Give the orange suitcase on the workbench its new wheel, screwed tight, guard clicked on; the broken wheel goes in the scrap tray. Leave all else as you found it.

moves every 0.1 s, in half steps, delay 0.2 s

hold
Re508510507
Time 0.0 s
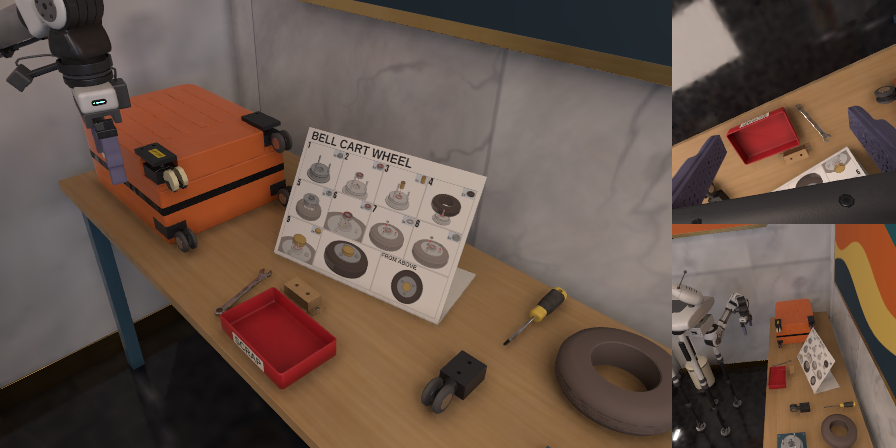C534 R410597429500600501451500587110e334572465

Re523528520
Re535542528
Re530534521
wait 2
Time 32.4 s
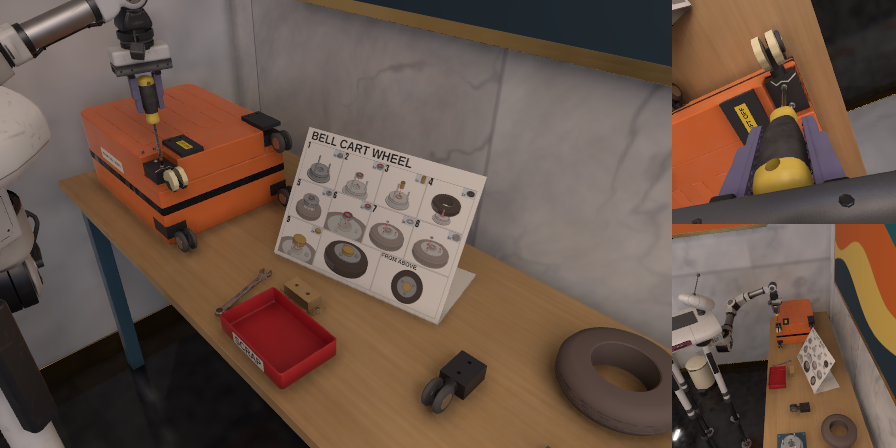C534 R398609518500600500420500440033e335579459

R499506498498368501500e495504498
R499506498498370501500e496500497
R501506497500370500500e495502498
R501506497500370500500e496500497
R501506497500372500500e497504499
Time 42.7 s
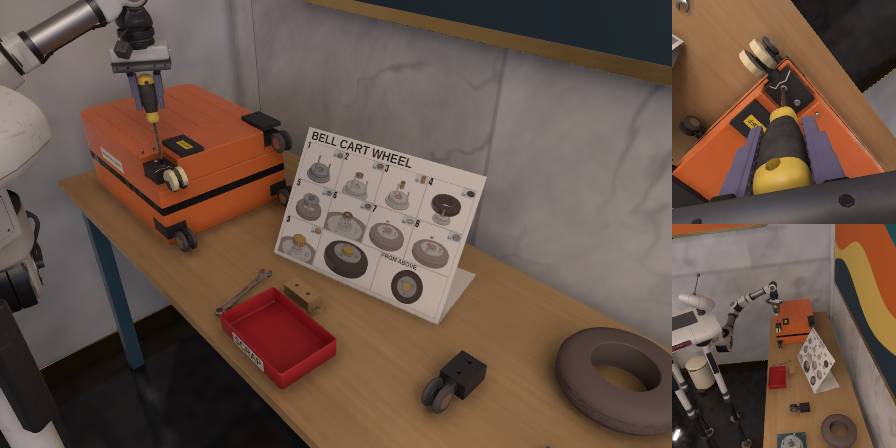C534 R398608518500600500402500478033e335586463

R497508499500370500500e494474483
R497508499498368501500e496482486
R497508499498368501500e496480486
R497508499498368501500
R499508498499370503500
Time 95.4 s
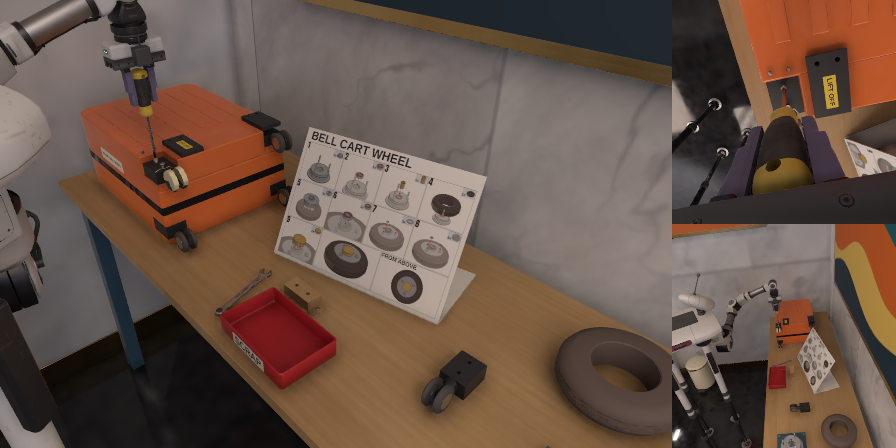C534 R393607523500600500581500559033e336581461

R498500501499628498500e498506501
R498498501500628500500
R498498501502628499500e499500498
R498500501502630499500e500498500
R496500502500630500500
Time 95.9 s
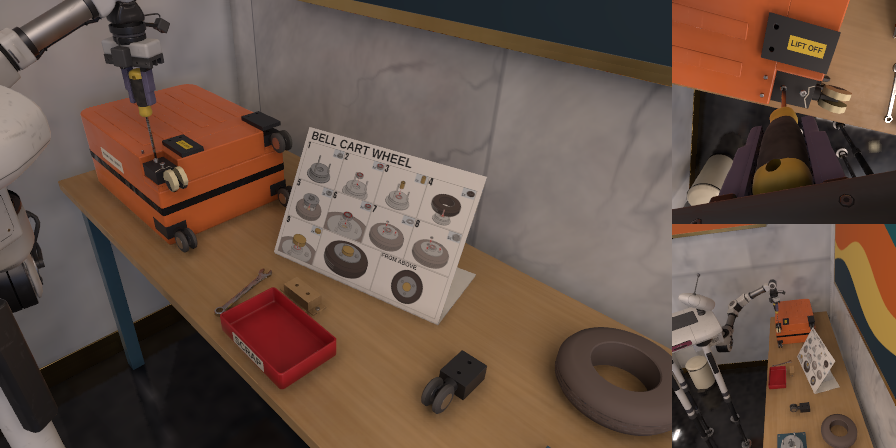C534 R393607523500600500589500454033e336584462

R499500503500630500500e500498500
R499502503500628500500
R499498503500628500500e504502503
R501500502500628500500e504496498
R502500504500630500500
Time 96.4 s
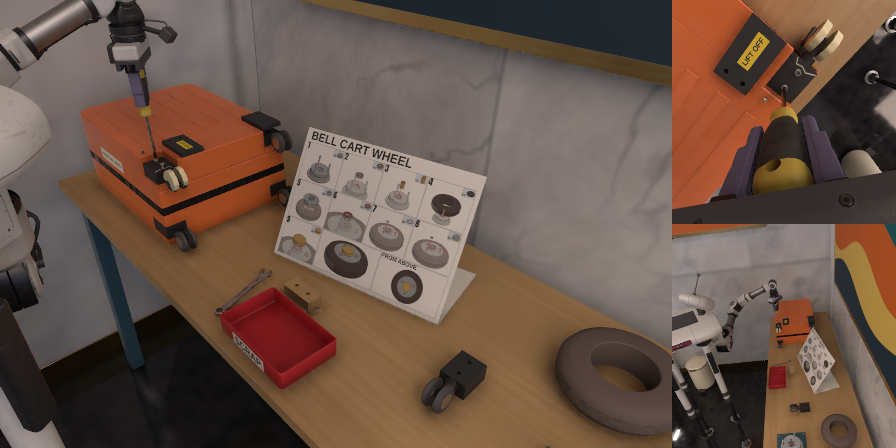C534 R392607523500600500497500400033e335584462

R503498501500630500500e504502503
R503500501499622498500e499498498
R503510501500580500500
R500516500500526500500
R499514498500456500500
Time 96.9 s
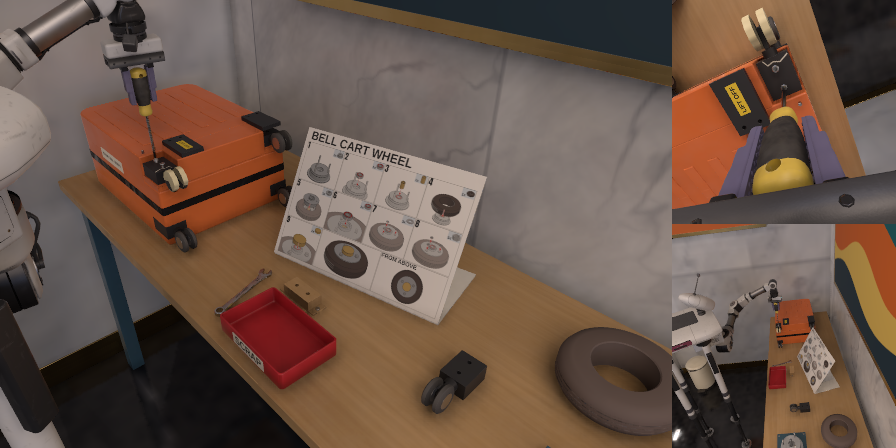C534 R393607524500600500410500457033e336585463

R498512501500404500500e493482486
R498510501498376501500
R498510501498370501500e497484488
R499510498500368500500e494490492
R499510498500368500500e495486489
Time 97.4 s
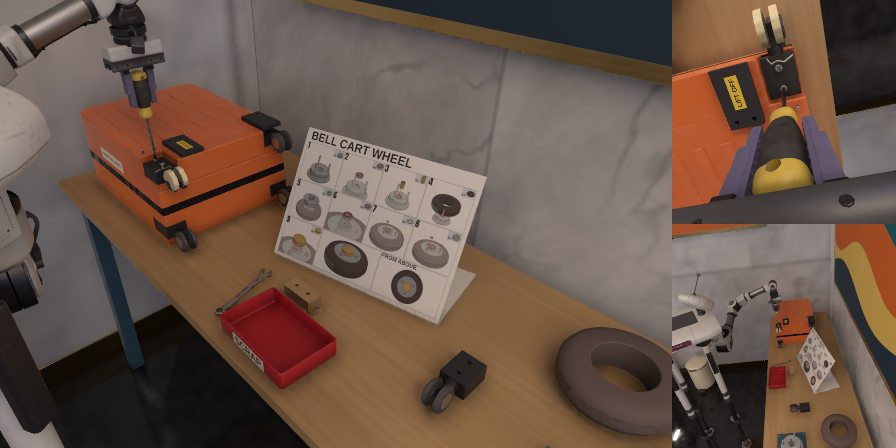C534 R393608523500600500432500427033e335581461

R501510497500368500500e498478486
R502510499499370498500e501474484
R502510499499370498500e500490496
R503510501499368498500e498498496
R503510501499368498500e495510504
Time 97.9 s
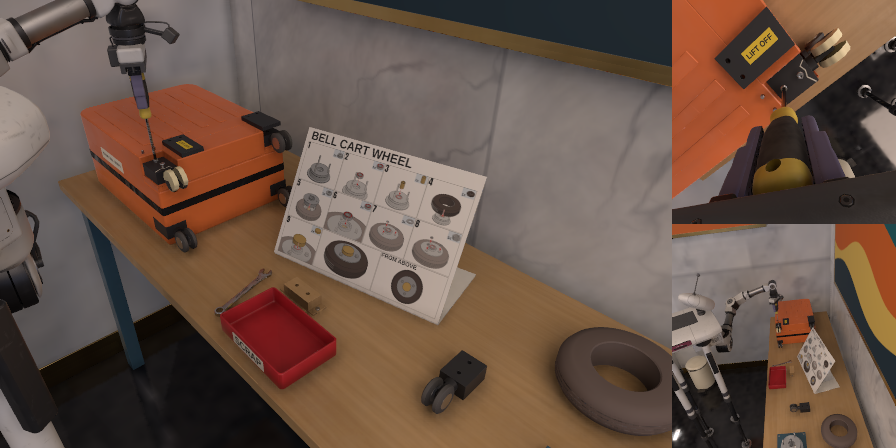C534 R393608523500600501536501407033e335576457

R503510501499368498500e498502501
R504510500500370500500e495510504
R505510502500370500500e498502501
R504510503500370500500e497506504
R502510504499368498500e499500498
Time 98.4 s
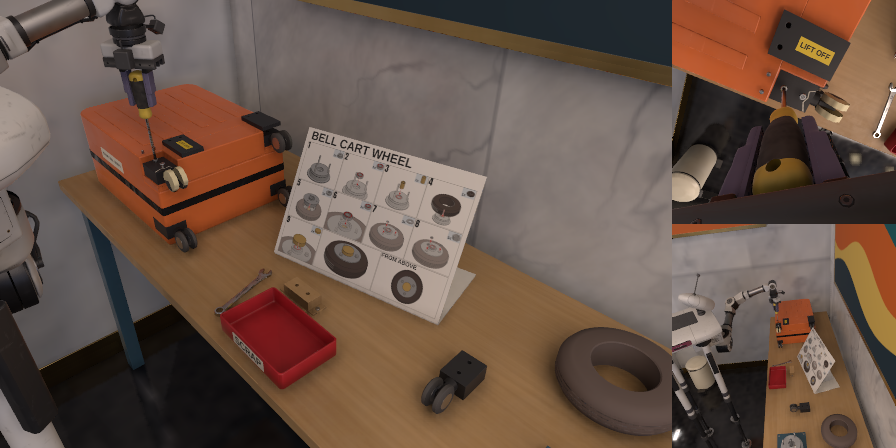C534 R393608522500600500600500491033e336576457

R502510504499368498500e499500498
R502510504500368500500e498504501
R502510504500368500500e497506504
R502508504500370500500e501494497
R500508504500370500500e502484490
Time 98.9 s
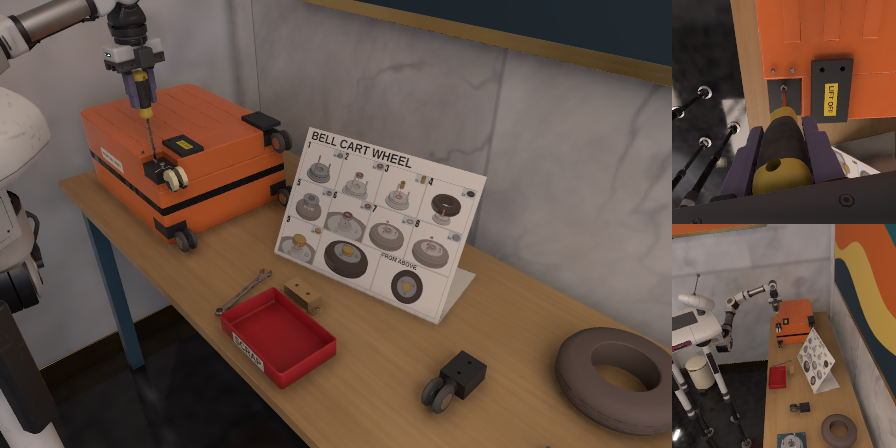C534 R393608523500600500553500585033e336575457

R500508504500376500500e502496499
R500508504500416500500e496506502
hold
hold
hold
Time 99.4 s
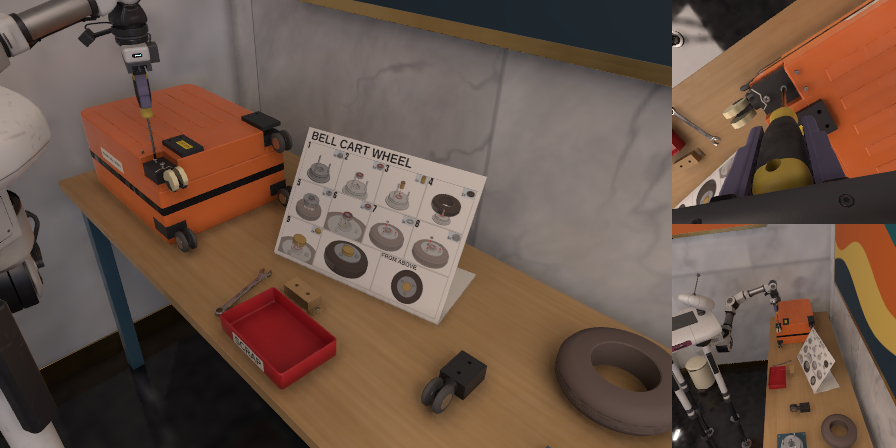C534 R394608523500600500457500590033e337574457

R501500502
R501492502500506500500
R500492500502548499500
R499492498502594499500
R498498496500622500500
R500500500500628500500
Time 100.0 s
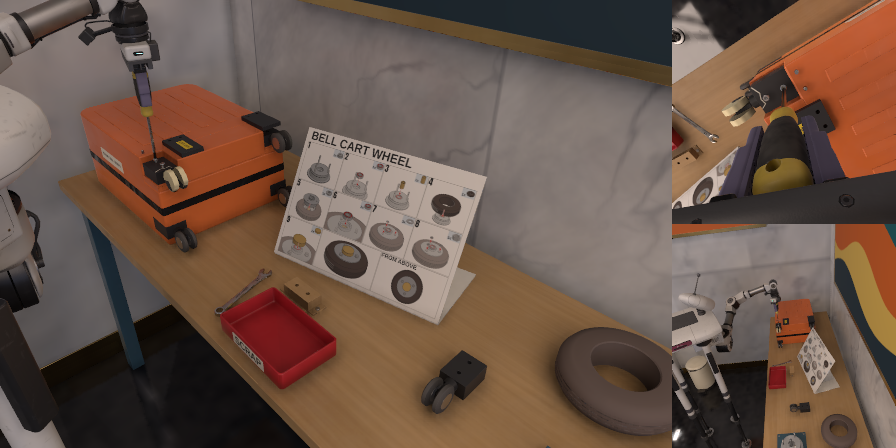C534 R394607523500600500465500594033e337574457

R501500497500628500500
R499500498500628500500
R499500498500630500500
R497502499500630500500
R497500499500628500500
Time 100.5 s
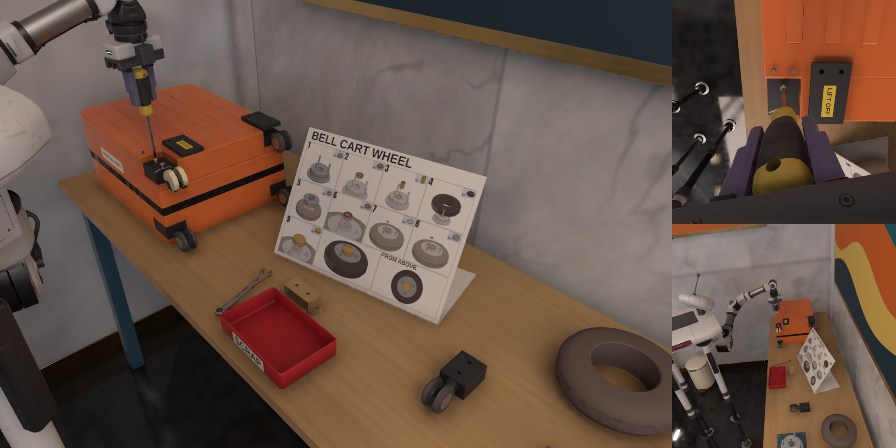C534 R394607523500600500566500575033e336581461

R497500499500628500500e498506501
R497500499499630498500
R498500501499630498500e499498498
R498500501499628498500e499498498
R499498503502628499500
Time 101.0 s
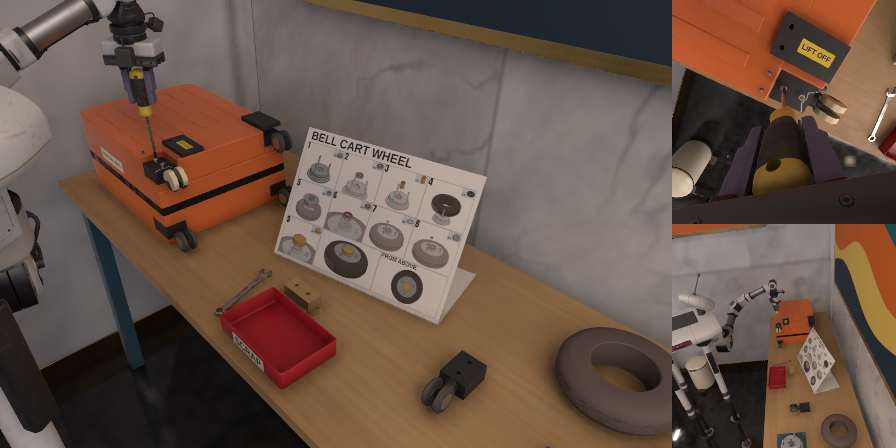C534 R393607523500600500596500474033e335584462

R498500501502628499500e499496498
R499500503500630500500
R499498503500630500500e503502501
R501500502500630500500e502496499
R499500503500628500500
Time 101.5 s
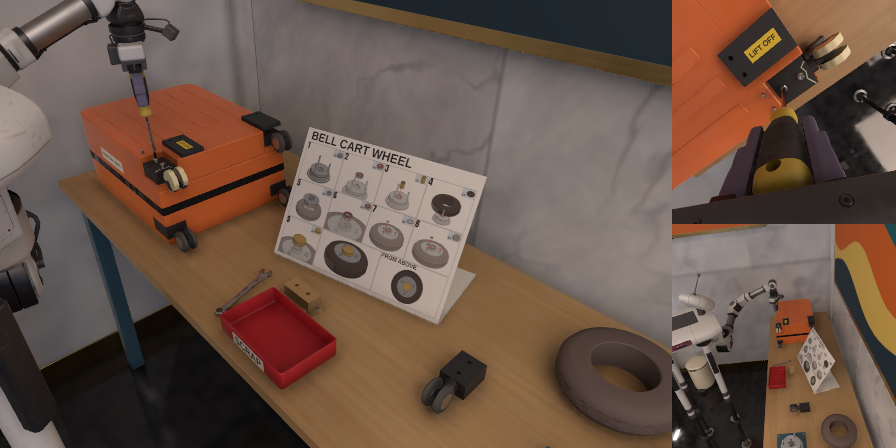C534 R392607523500600500520500402033e335584462

R501498502500628500500e504502503
R504500503499628498500e502500499
R503502501502620499500
R502508499502580499500
R500516500500526500500
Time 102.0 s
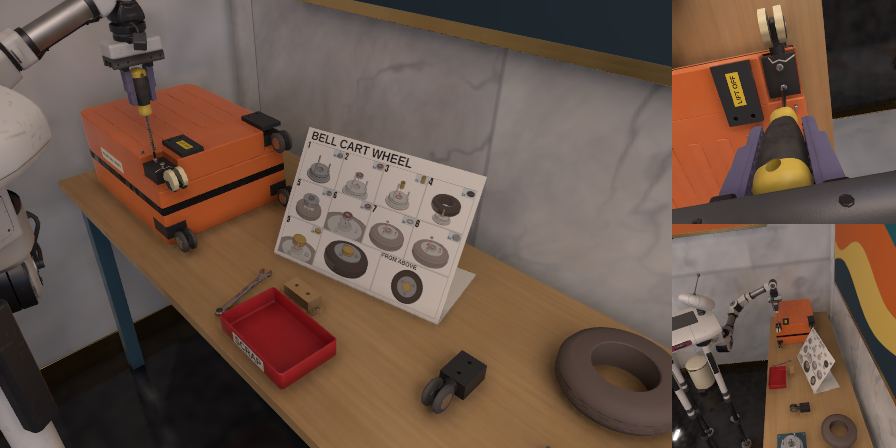C534 R393607524500600499421500439033e336584463

R498514501498458501500
R498512501498406501500
R498510501498376501500
R497510499500370500500e494474483
R499510498500368500500e494482487
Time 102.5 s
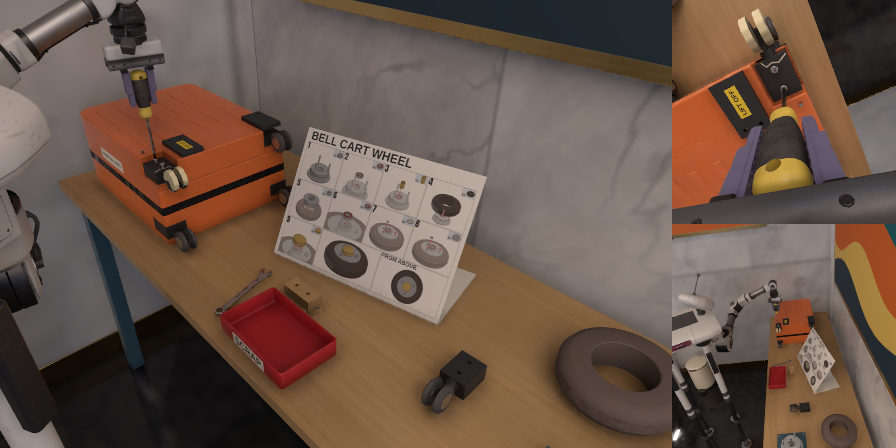C534 R393608523500600500418500443033e335584462

R499510498498368501500
R502510499498368501500
R502510499498370501500
R502510499500370500500
R502510499499368498500e497494493
